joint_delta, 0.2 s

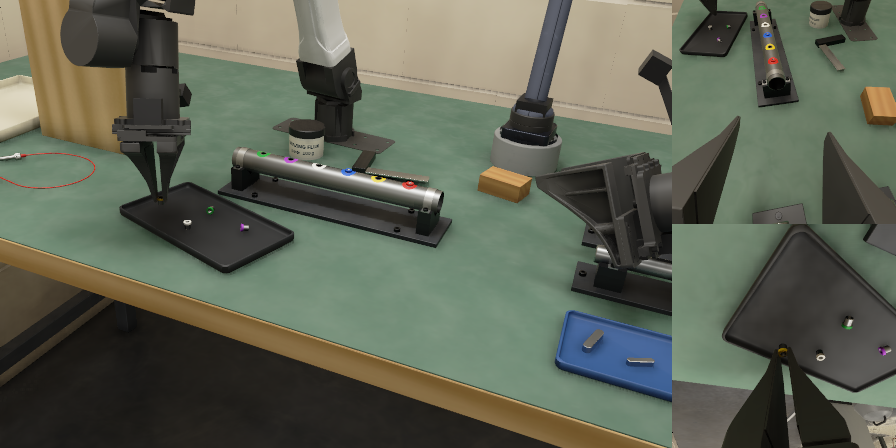R joints -6 19 101 46 80 -40, 433 -336 836, 25 15 -96, -58 82 -2, 8. L joints 9 4 136 33 27 85, 285 92 909, -8 -89 -45, -96 18 -19, 75. Camera 977 175 1189, -79 -40 -47, -47 88 4

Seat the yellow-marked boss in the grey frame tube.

R521446532500497503497
